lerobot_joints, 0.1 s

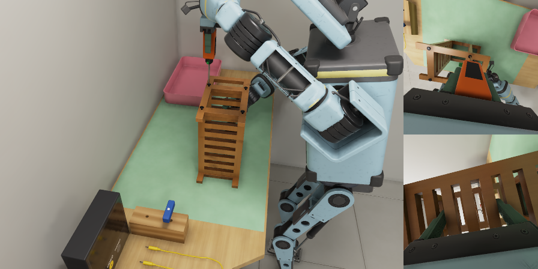R joints 47 48 -74 111 11 14 -54, 398 -30 186, 34 94 0, 0 0 -100, 102. L joints 138 0 -104 62 -52 97 -115, 470 -23 495, 0 1 -100, 10 -100 -1, 42. Torso joints 499. Base. Camera 163 1034 992, 23 -73 -64, -95 -30 0
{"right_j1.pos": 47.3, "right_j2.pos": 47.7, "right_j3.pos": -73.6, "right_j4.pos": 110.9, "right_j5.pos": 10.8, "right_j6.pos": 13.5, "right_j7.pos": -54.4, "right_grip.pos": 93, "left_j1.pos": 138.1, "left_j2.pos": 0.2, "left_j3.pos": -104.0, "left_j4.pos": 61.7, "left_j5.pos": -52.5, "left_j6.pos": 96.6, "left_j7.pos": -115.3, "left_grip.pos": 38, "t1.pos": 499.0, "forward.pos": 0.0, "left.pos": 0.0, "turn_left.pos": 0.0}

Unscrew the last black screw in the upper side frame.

{"right_j1.pos": 47.2, "right_j2.pos": 47.6, "right_j3.pos": -73.5, "right_j4.pos": 110.6, "right_j5.pos": 10.7, "right_j6.pos": 14.0, "right_j7.pos": -54.6, "right_grip.pos": 60, "left_j1.pos": 137.8, "left_j2.pos": -0.1, "left_j3.pos": -104.3, "left_j4.pos": 61.8, "left_j5.pos": -52.4, "left_j6.pos": 96.9, "left_j7.pos": -115.3, "left_grip.pos": 29, "t1.pos": 498.4, "forward.pos": -0.1, "left.pos": -0.1, "turn_left.pos": 0.0}
